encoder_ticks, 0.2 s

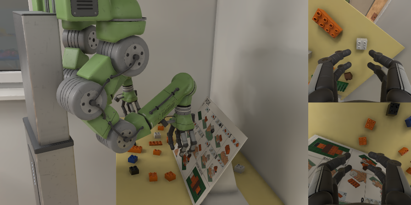R joints -12 -53 79 90 114 155 35, 335 -145 129, 0 0 -100, 0 100 0, 42, tips 18 -29 147, 18 29 147, -18 29 147, -18 -29 147. L joints 36 -25 55 81 52 -131 -69, 389 405 66, 14 2 -99, -14 99 0, 42, tips 18 29 146, 18 -29 147, -18 -29 147, -18 29 147. Torso joints 682. Base. Camera -244 -938 654, 47 82 -33, 87 -50 1
1916,1440,2941,3077,3341,3816,2448,42,18,-29,147,18,29,147,-18,29,147,-18,-29,147,2461,1761,2676,2972,2636,555,1261,42,18,29,146,18,-29,147,-18,-29,147,-18,29,147,682,0,0,2048

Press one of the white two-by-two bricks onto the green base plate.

1916,1440,2941,3077,3341,3816,2449,42,18,-29,146,18,29,146,-18,29,146,-18,-29,146,2470,1765,2647,2979,2614,582,1215,42,18,29,147,18,-29,147,-18,-29,147,-18,30,147,682,0,0,2048
